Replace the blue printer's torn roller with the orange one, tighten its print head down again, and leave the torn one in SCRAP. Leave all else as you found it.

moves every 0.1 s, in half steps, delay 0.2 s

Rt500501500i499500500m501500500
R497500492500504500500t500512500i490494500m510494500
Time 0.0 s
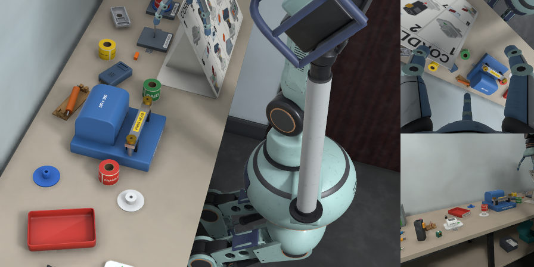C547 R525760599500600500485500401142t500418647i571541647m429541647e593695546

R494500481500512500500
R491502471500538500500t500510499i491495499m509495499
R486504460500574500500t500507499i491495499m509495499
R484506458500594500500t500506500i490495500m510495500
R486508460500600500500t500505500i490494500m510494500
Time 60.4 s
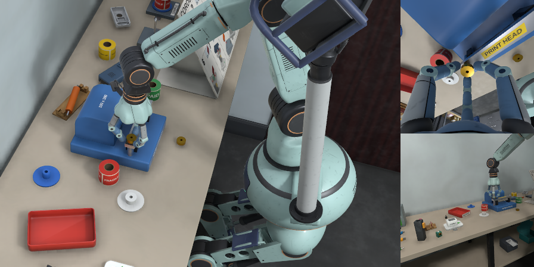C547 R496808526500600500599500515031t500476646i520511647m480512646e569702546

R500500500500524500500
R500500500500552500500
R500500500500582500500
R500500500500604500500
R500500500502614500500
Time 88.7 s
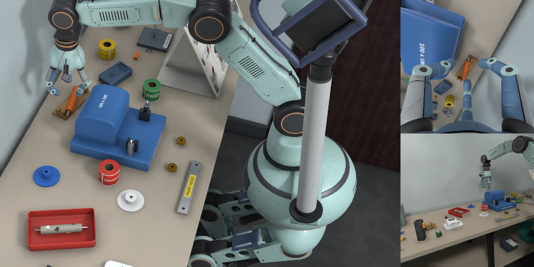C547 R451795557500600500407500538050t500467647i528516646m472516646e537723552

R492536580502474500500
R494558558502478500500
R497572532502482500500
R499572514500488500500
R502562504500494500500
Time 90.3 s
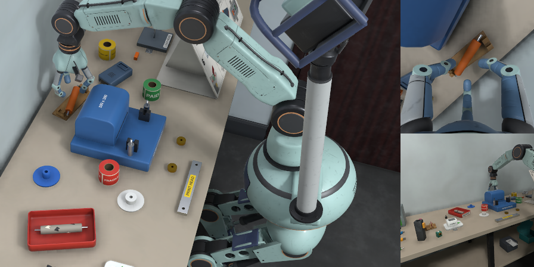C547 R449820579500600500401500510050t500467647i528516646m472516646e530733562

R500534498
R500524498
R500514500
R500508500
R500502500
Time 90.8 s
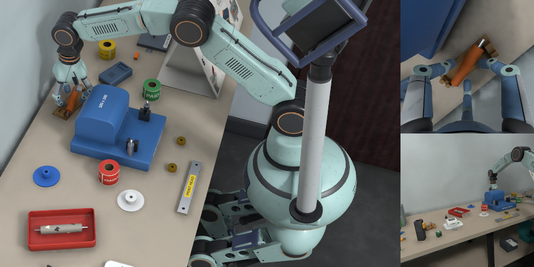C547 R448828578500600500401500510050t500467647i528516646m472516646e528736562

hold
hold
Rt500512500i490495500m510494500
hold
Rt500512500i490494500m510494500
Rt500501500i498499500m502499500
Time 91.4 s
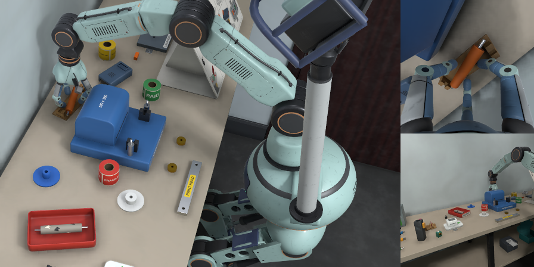C547 R448829578500600500401500510039t500473647i524514647m476514647e528736563

Rt500503498i496497498m504497498
Rt500507496i492495495m508494495
Rt500509496i491494495m510494495
hold
R500494500t500509497i492494497m509494496
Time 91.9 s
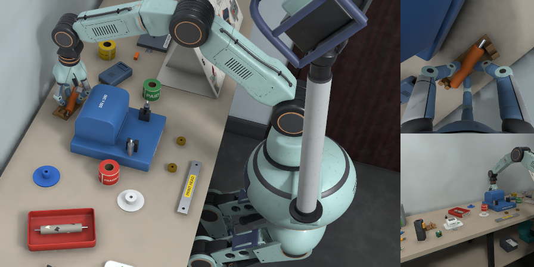C547 R448829578500600500401500510028t500478646i518511645m481511646e528736563

R500484500
R500468500
R500448500
R500430500
R500418500500502500500
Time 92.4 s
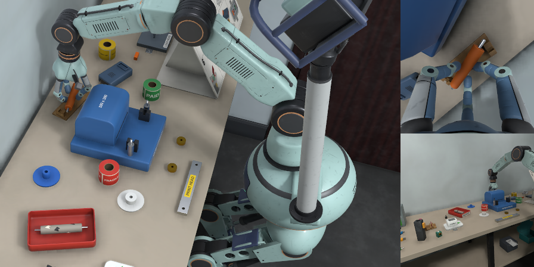C547 R448824578500600500401500510026t500478646i517511646m483511645e529735562

R502418498
R506418497500504500500
R522424486
R545438471500504500500
R567460457500504498500
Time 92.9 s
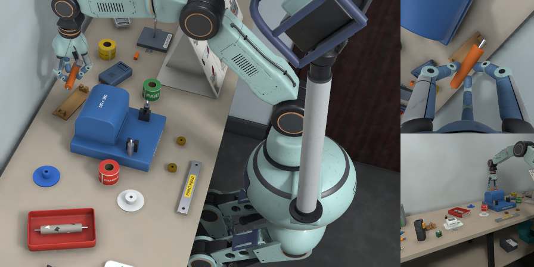C547 R450802577499600500401499513026t500478647i517511646m483511645e533729561

R580482448500504498500
R586496445498506500500t500509496i492494496m506494497
R586500445498506500500
R586498445500504498500
R586498445500504498500m508494496
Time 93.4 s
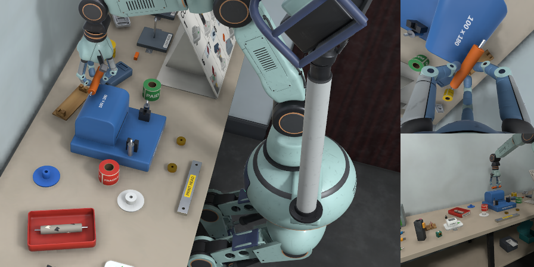C547 R470795564499600500401499517026t500478646i517511646m483511645e551712555

R584500447498504498500
R580500450498504498500
R567508457
R552520467500502500500
R532534479
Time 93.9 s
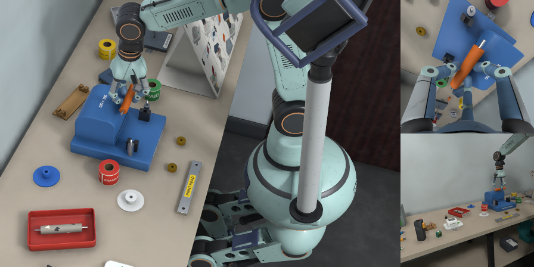C547 R492796550499600500402499521026t500478646i517511645m483511645e571701551

R519544488
R507548495
R502546500
R500540502
R500530500
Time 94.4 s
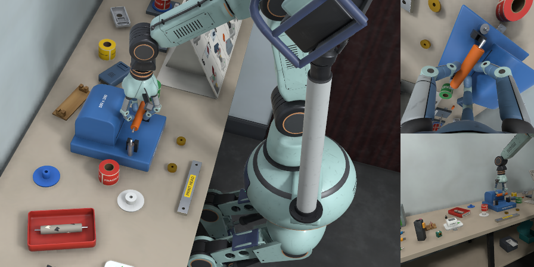C547 R499806545500600500402499521026t500478646i517511645m483511645e574699550

R500516500
R502506500
hold
hold
hold
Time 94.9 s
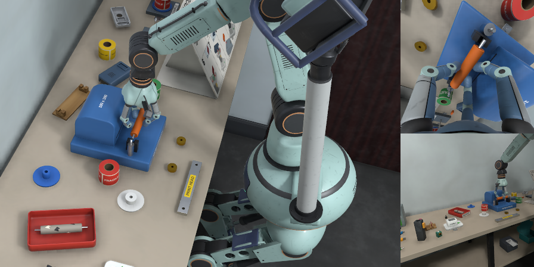C547 R499812546500600500402500521026t500478646i517511645m483511645e571701550

R498508498
R498516498
R500518500500498498500
R502518500
R500516500
R500512500
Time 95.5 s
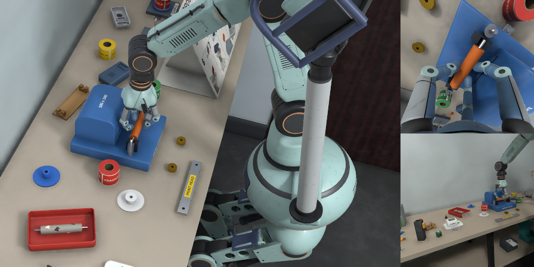C547 R499815545500600500402500521026t500478646i517511645m483511645e569701550

R500506500
hold
hold
R500504500t500504498i497497498m504497498
Rt500501500i500500501m500500501
Rt500498500i502501500m498501500
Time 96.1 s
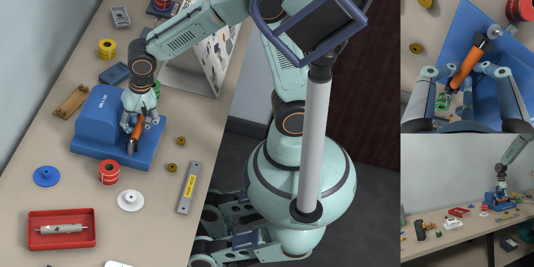C547 R499817545500600500402500521025t500478646i517511645m484511645e567702550

Rt500496500i504502500m496502500
Rt500489500i510505500m490505500
Rt500488500i512505501m488505501
Rt500493500
hold
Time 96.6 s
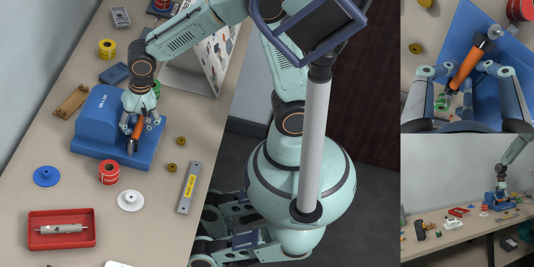C547 R499818545500600500402500521041t500470646i523515646m477515646e567702550

hold
hold
R500492500
R500480500
R500464498
R502446496
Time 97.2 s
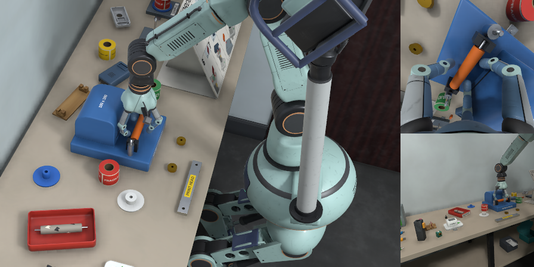C547 R499817545500600500402500521053t500465646i530518646m471517646e568702550

R520448484
R542466460
R561484440
R574494429
R578500426
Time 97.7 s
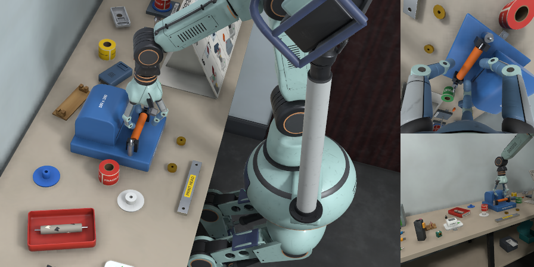C547 R504806541500600500402500521053t500465646i530518646m471517646e577698550

R578500426
R580502424
R578504426
R569520433
R554546447
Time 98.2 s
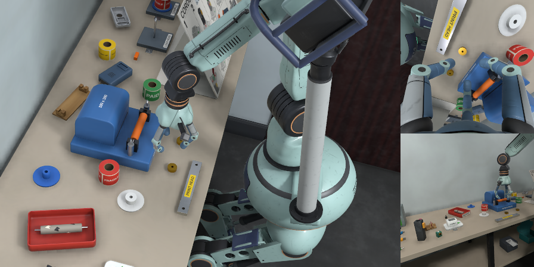C547 R525805521500600501402500521053t500465646i530518646m471517646e590695552

R536564466
R516568486
R504556496498502500500
R502536500
R502520500
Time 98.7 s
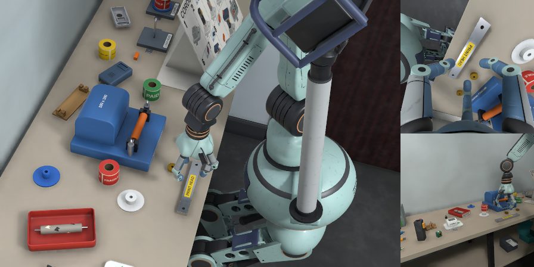C547 R537818509500600501402500521053t500465646i530518646m471517646e586696550

hold
hold
hold
hold
R498510500
R498522500
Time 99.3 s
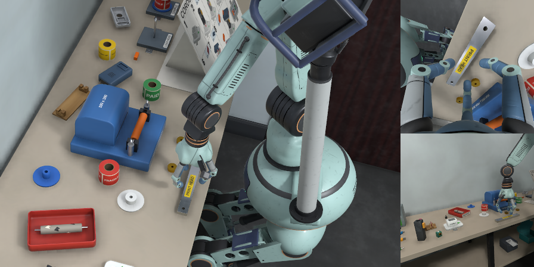C547 R537823509500600500402500521053t500465646i530518646m471517646e582697547

R500532500
R500536500
R500530500
R500520500
R500510500
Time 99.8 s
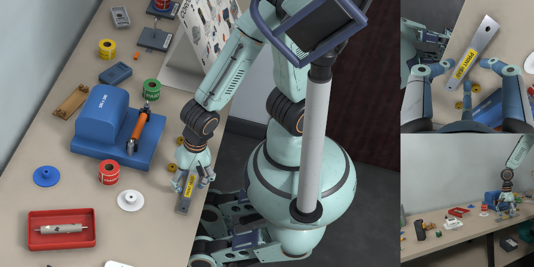C547 R537829509500600500402500522053t500465646i530518646m471517646e577699544

hold
hold
Rt500505500i496497500m504497500
Rt500511500i490494500m509494500
Rt500511500m510494500
Rt500502500i499499500m501499500
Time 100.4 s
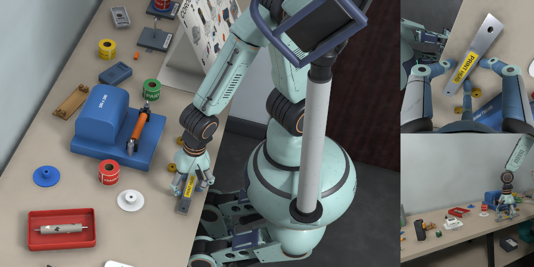C547 R537832509500600500402500521051t500467646i529517646m471517646e575699543

Rt500501498i498498498m502498498
Rt500505497i494496496m506496496
R500498500i494495497
R500488500t500508498i494495498m506495498
R500474500i496496499m504495499
R500452500m503495499
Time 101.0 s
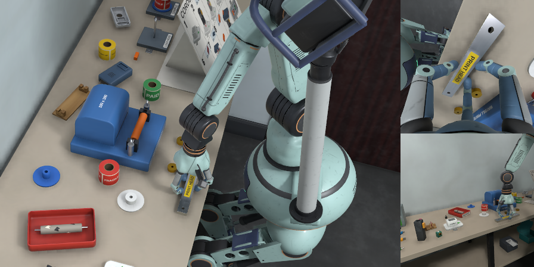C547 R537832509500600500402500521035t500473646i521513645m480513645e575699543

R500430500t500507498i495496498m505496498
R500420500
R498418502
R489422509
R478428520
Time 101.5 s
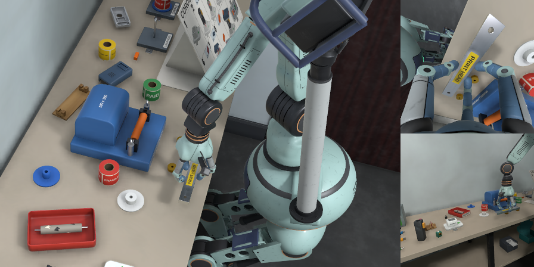C547 R537817509500600500402500521033t500473646i520513645m481513645e586696550

R455450542
R437472560
R426488569
R426498569
R426502571
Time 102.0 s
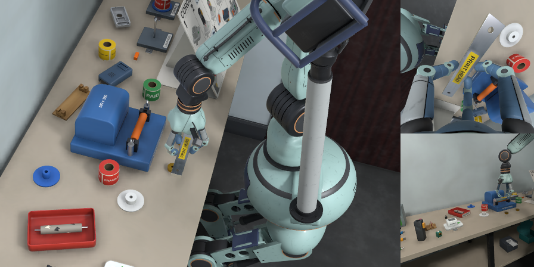C547 R528801517500600499402500521033t500473646i519513645m481513645e594695554

R424504572
R426502571i497495498m503495498
R431502565
R444510552
R460518540
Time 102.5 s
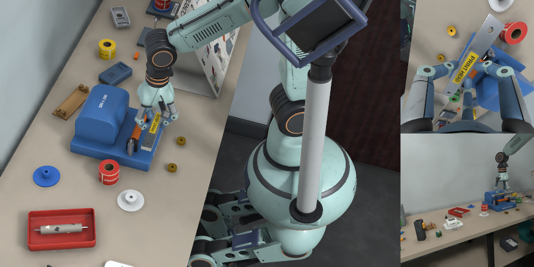C547 R508800537501600499402501521033t500473646i519513645m481513645e583697550

R478520522
R493518507
R500510500
hold
hold
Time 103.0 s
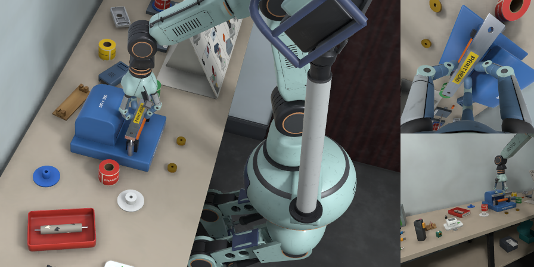C547 R499804546500600500402500521033t500473646i519512645m481513645e574700550

Rm502494498
R500500500
R500508500i496496498m504496498
R502516500
R502518500
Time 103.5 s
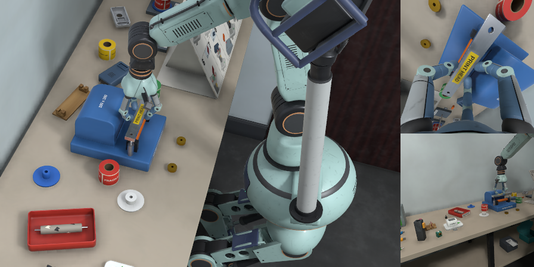C547 R499805546500600500402500521033t500473646i519512645m481512645e574700550

R500516500
R500516500
R500516500
R500514500
R500512500
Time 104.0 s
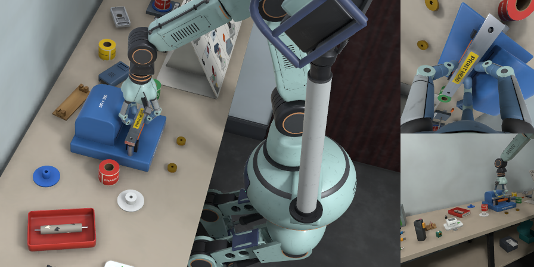C547 R499809546500600500402500521032t500473646i519513645m481512645e572700550

hold
R500502500
hold
hold
Rt500505498i497497499m503497499
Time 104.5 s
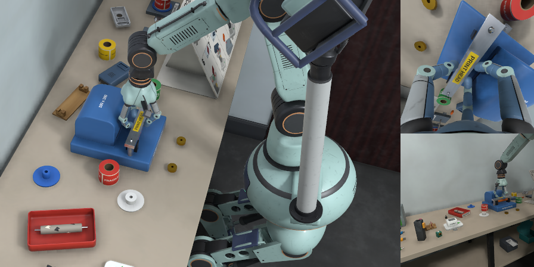C547 R499812546500600500402500521032t500473646i519513645m481513645e570701550

Rt500502500i499499500m501499500
Rt500499500i501500500m499500500
Rt500497500i503501500m497501500
Rt500496500i504502500m496502500
hold
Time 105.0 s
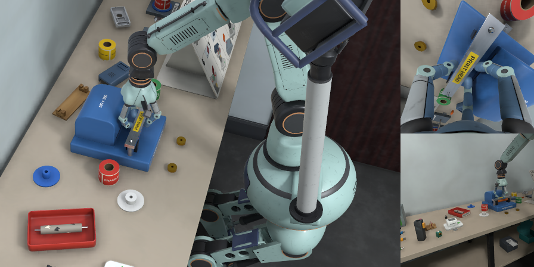C547 R499812546500600500402500521035t500472647i519513645m481513645e570701550

Ri503501501m497501501
Ri504501501m496501501
Rm496501501
Ri503501501
R500498500
R500488500m499500501
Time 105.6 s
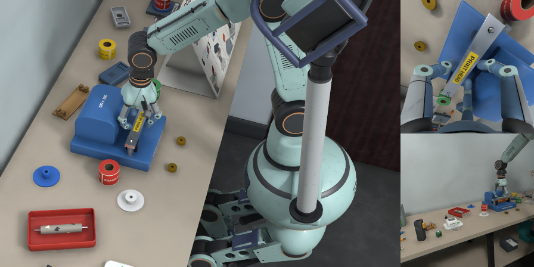C547 R499812546500600500402500521045t500468647i525515646m475515646e570701550

R500476500i501500500
R502460498500488500500m499500500
R509450493500472500500
R526464479500442500500
R542484466500416500500
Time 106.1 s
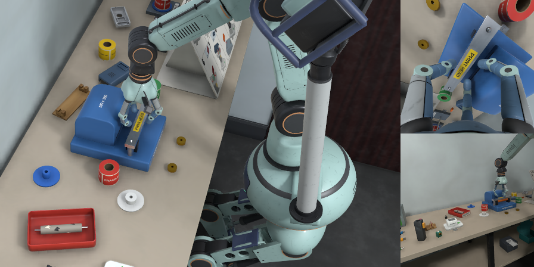C547 R499807545500600500402500518047t500468647i527516646m473516647e573700550

R548496461500406500500
R549498459498404498500
R549500459498404498500
R549502459500404500500
R551504459500402500500
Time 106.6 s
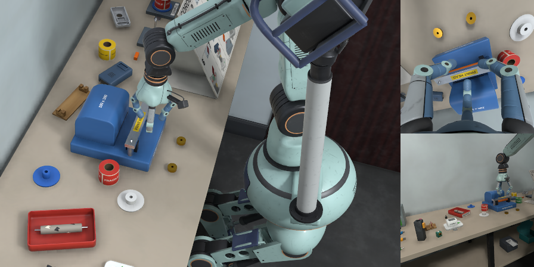C547 R510802537500600500416500445048t500468647i527516646m472516646e584697550

R548508461498402498500
R542524464498402498500
R535540472500402500500
R524552480500402500500
R513558489498404500500
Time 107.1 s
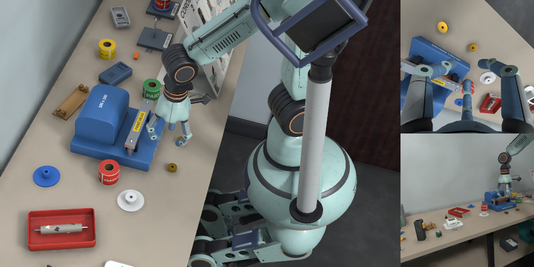C547 R523804526500600500494500400048t500468647i527516646m472516646e591695552

R504560496498418500500
R502554500500436500500
R502540500500462500500
R502524500500486500500
R500510500
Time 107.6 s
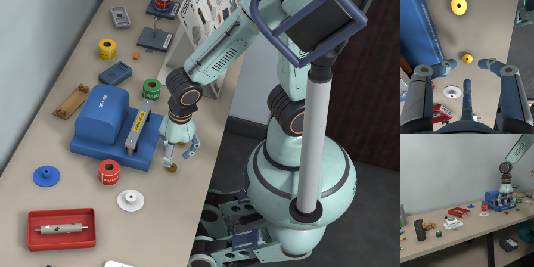C547 R526820523500600500568500427048t500468647i527516646m472516646e583697549

hold
hold
R500510502t500505500i496498500m504498500
R500520502
R500530502t500501500i500499500m501500500
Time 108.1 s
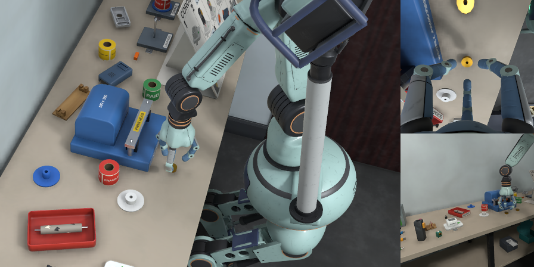C547 R526823523500600500572500431048t500468647i527516646m472516646e580698548

R500534502t500504499i495497499m505497499
R500528502t500501500i500499500m499500500
R500518500t500504499i496498499m504497499
Rt500499500i501500500m500500501
R500502500
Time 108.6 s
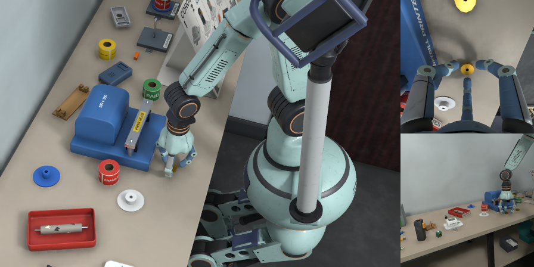C547 R526830523500600500572500431037t500474646i523513646m477514646e574699546

Ri501501501
hold
Rt500505501i496498501m506497500
Rt500511500i490494500m511494499
Rt500512500i489494500m511494500
Rt500503499i496498498m504497498
